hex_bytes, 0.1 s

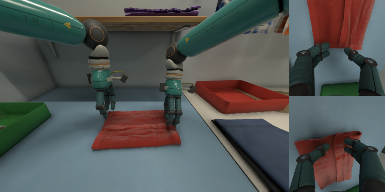R 94 251 279, -7 94 -33, 5 -32 -94, 36, tips 0 -27 146, 12 26 146, -12 26 147. L -135 215 287, 0 99 -11, 5 -11 -99, 36, tips 0 27 146, 12 -26 147, -12 -26 147. Base. Head 0 29. Camera 289, 0 48 88, 100 0 0

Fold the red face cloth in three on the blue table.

8037D77F583080E805B588008008008008008008008008008067A27F181C804800B71800800800800800800800800800800800800800800
